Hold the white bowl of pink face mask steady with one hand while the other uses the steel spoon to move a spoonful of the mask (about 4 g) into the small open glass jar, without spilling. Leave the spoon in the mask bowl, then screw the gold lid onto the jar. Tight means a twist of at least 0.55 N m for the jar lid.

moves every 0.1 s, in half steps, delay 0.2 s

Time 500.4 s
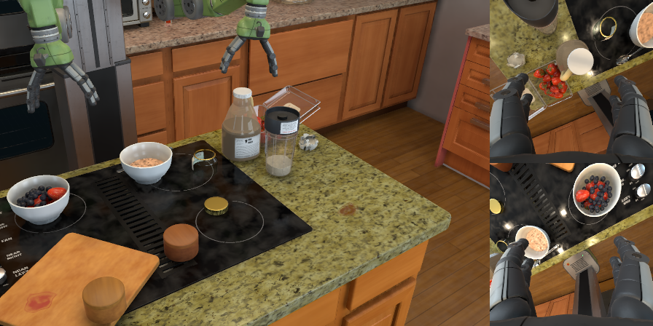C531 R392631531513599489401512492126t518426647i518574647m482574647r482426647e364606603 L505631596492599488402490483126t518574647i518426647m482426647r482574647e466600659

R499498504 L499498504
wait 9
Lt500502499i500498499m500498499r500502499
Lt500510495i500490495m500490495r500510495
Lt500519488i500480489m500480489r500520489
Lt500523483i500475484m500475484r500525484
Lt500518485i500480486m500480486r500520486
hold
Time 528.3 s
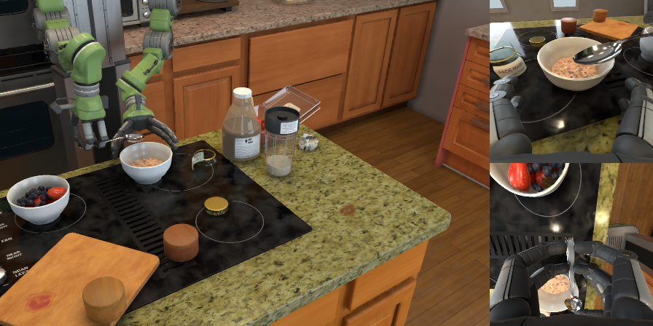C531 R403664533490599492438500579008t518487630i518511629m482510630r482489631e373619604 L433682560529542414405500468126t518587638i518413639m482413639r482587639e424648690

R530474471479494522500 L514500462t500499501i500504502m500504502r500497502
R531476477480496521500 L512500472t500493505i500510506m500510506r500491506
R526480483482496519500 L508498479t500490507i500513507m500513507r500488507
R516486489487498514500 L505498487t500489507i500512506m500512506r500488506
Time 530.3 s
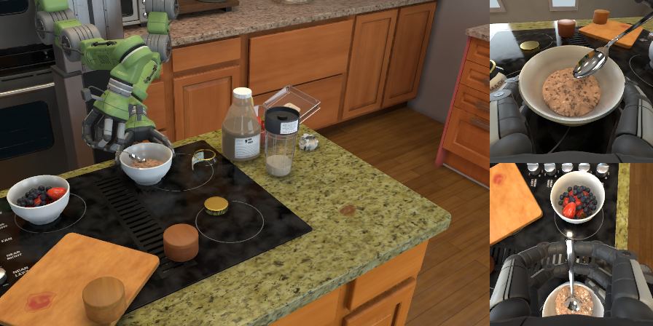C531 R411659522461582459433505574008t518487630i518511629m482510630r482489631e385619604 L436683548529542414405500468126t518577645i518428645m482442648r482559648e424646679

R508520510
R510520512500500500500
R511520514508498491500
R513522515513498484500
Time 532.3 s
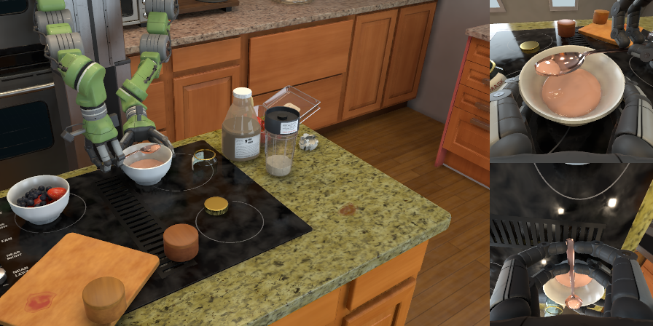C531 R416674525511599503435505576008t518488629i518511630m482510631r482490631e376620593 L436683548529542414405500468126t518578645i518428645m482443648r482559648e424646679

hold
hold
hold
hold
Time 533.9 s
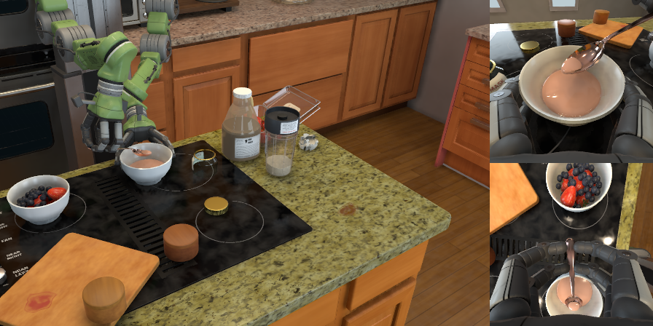C531 R412659522474592470433506574008t518488629i518511630m482510631r482490631e382617601 L436683548529542414405500468126t518578645i518428645m482443648r482559648e424646679

R501500504489500512500
R501508504487500514500
R503512507484500517500
R504518509484500517500
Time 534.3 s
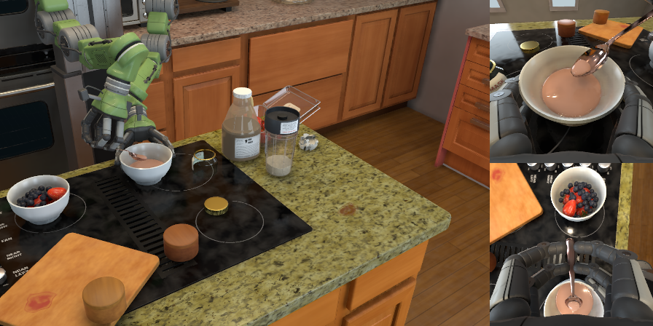C531 R411659521465585462433505574008t518488629i518511630m482510631r482490631e384618604 L436683548529542414405500468126t518578645i518428645m482443648r482559648e424646679

R508520510487500516500
R510518512492500509500
R512518512
R511520514505500493500
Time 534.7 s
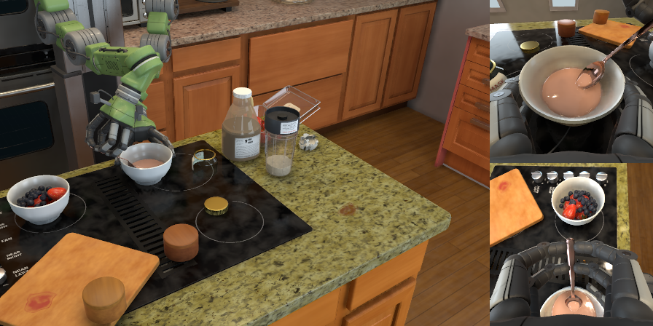C531 R413663523456577454432505573008t518488629i518511630m482510630r482490631e386621606 L436683548529542414405500468126t518578645i518428645m482443648r482559648e424646679

R513522515513500484500
R513526515516500479500i500495497m500498499
R513526515516500479500
R515520517513500484500
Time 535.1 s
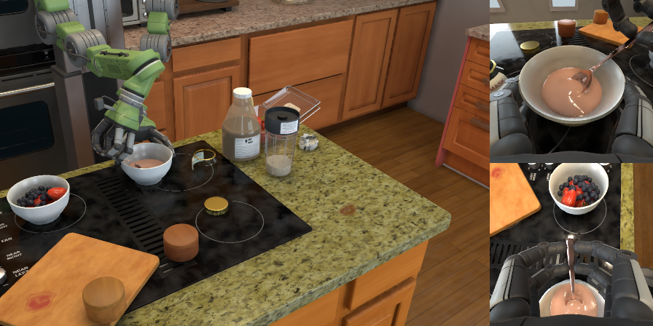C531 R416668525464584460433505574008t518488629i518511630m482510630r482490630e386623606 L436683548529542414405500468126t518578645i518428645m482443648r482559648e424646679

R515514517511500488500
R506508509516500483500
R496506501523500476500 Lt500488504i500519504m500506500r500492501
R491504494526500470500
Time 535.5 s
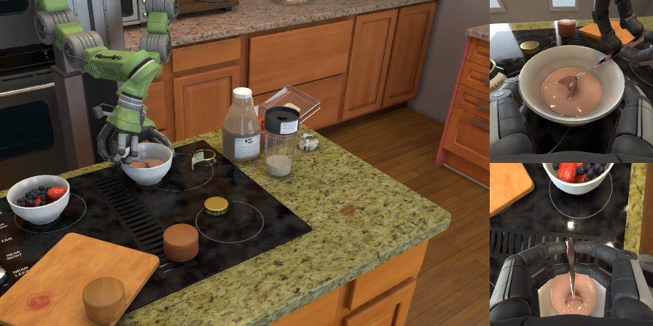C531 R419672528474592470433505574008t518488629i518511629m482511631r482490630e384623605 L436683549529542414405500468126t518577645i518428645m482442648r482559648e424646679

R487502491524500470500
R487502491524500470500
R489502494524500470500
R491500496521500474500
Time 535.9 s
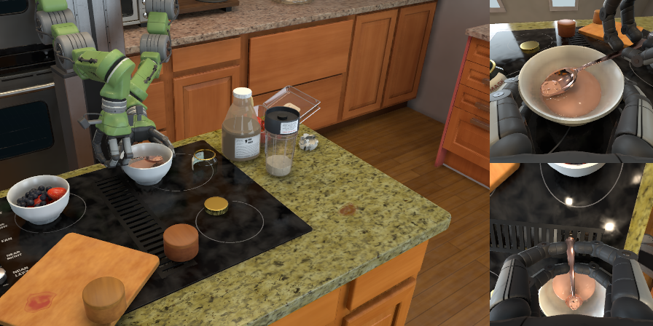C531 R417674527495599488435506576008t518488629i518511629m482511631r482490630e379622599 L436683548529542414405500468126t518575645i518428644m482443648r482558648e424646679

R492498498518498479500
R494494499513498484500
R496494499510500490500
hold
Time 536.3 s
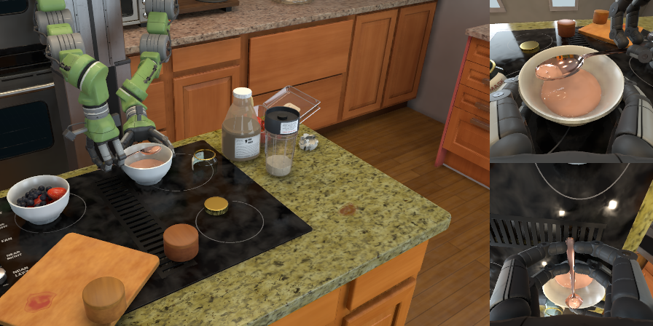C531 R416674526511599502435505576008t518488629i518511629m482511631r482490630e376621594 L436683548529542414405500468126t518576645i518428644m482443648r482558648e424646679

hold
hold
R499496504
hold
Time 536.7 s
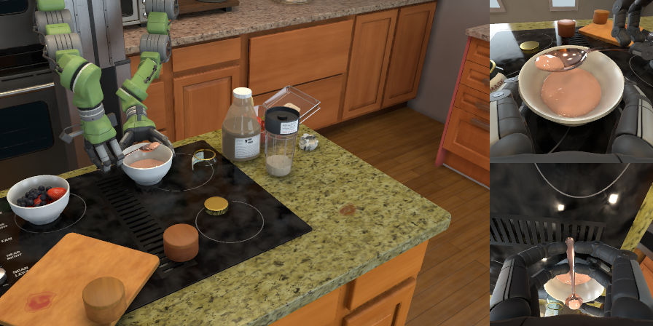C531 R416674525513599504435505576008t518488629i518511629m482511631r482490630e375620593 L436683548529542414405500468126t518576645i518428644m482443648r482558648e424646679

hold
hold
hold
R507496505
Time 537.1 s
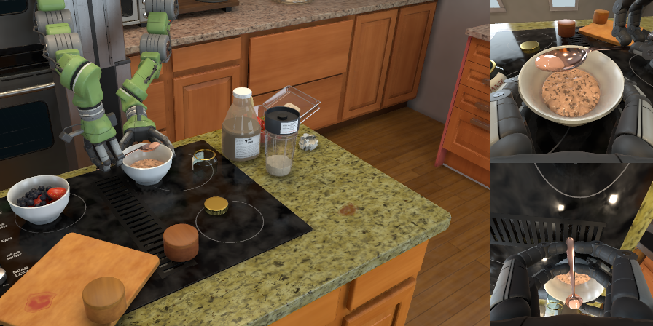C531 R416673525513599504435505576008t518488629i518511629m482511631r482490630e375620593 L436683548529542414405500468126t518576645i518428644m482443648r482558648e424646679

R517494505
R531490508497500504500
R541486508497500506500
R553484510497502506500e534480492
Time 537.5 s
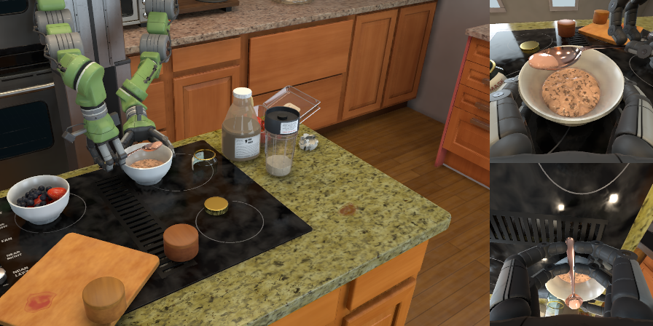C531 R420673526512599504435505576008t518488629i518511629m482511631r482490630e377620592 L436683548529542414405500468126t518576645i518428644m482443648r482558648e424646679

R563482510495502507500e542476492
R567484513494500511500e548474495
R569484513491500513500e554472496
R569484513489500514500
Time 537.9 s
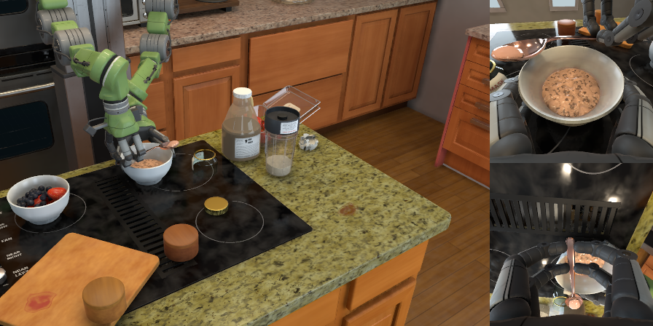C531 R432670528505600500435503576008t518488629i518511629m482511631r482490630e386615591 L436683548529542414405500468126t518576645i518427644m482443648r482558648e424645679

R566482515487500516500
R556478515484500517500
R544472517480500519500
R528466516474498519500
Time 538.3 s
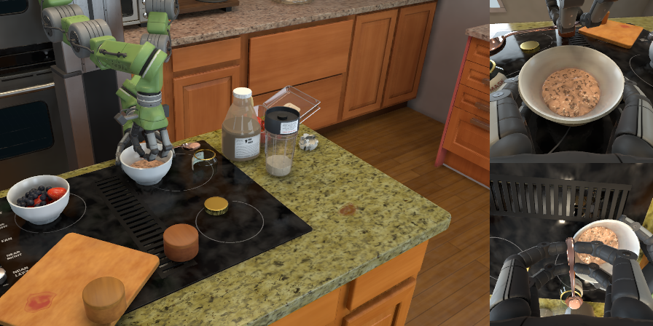C531 R446667529493599491435502576008t518488629i518511629m482511631r482490630e398609592 L436683548529542414405500468126t518576645i518427644m482443648r482558648e424646679

R518462514472496519500
R511460514470496519500
R511460514470496519500
R513462515470494519500
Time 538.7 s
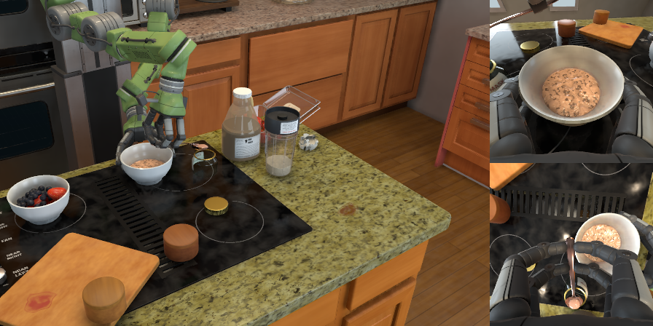C531 R451659531479593471433508574008t518488629i518511629m482511631r482490630e404607599 L436683549529542414405500468126t518576645i518427644m482443648r482558648e424646679

R515464517471494521500
R519466520471494521500
R522466523470492521500
R524468525471492521500
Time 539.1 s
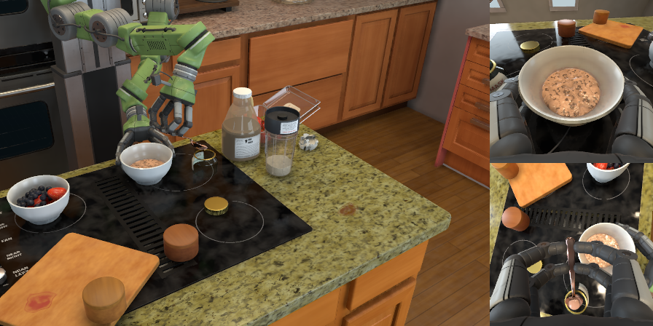C531 R454651534468581451428513568008t518488629i518511629m482511631r482490630e408606606 L436683548529542414405500468126t518576645i518427644m482443648r482558648e424646679

R525470527471492521500
R526472525471492521500
R526474525473492521500e530506526 Le500498498
R527476528473490521500
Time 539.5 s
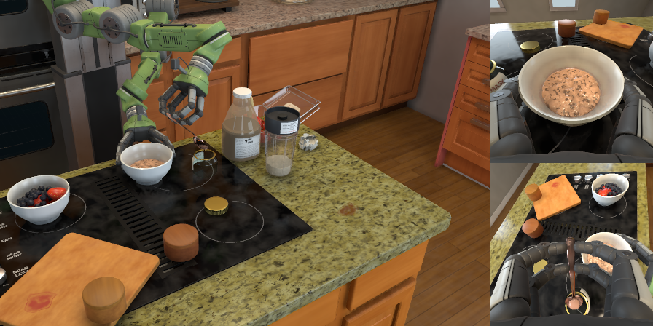C531 R459644538460562433422515561008t518488629i518511629m482511631r482490630e414605613 L436683549529542414405500468126t518576645i518427644m482443648r482558648e424646679

R529480530473490523500t500501500m500497498
R529484530473490523500e530508524 Le500496498
R530486532475490524500e530514522 Le500494498
R530488532475490524500
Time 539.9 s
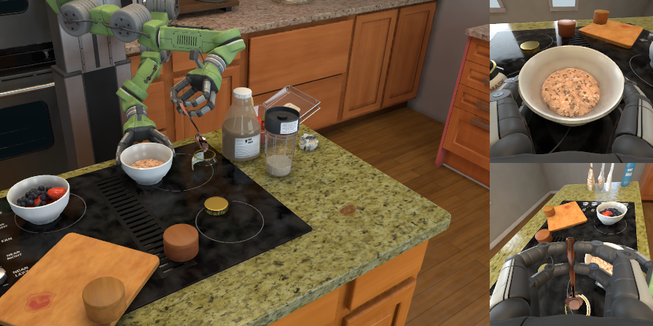C531 R466639543457540419415512552008t518487630i518511629m482511630r482490630e420607619 L436683548529542414405500468126t518576645i518427644m482443648r482558648e424645679

R531488530475488524500
R525490527480490521500
R520492522482492517500
R513492515488494512500
